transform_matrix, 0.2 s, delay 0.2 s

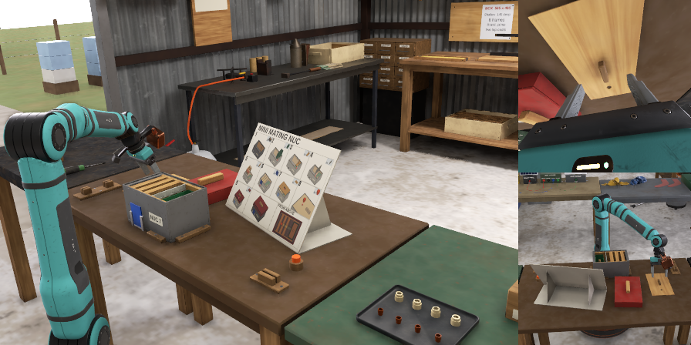R 585 308 60, 40 -3 -91, 6 100 0, 77. Base. Camera -439 -1208 673, 68 65 -34, 67 -74 -6
matrix: -0.913 0.061 0.403 0.585 0.056 0.998 -0.026 0.308 -0.404 -0.001 -0.915 0.060; gripper: 0.077
base: 0.000 0.000 0.000

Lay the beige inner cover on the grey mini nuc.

matrix: -0.912 0.061 0.406 0.598 0.058 0.998 -0.020 0.307 -0.406 0.005 -0.914 0.029; gripper: 0.036
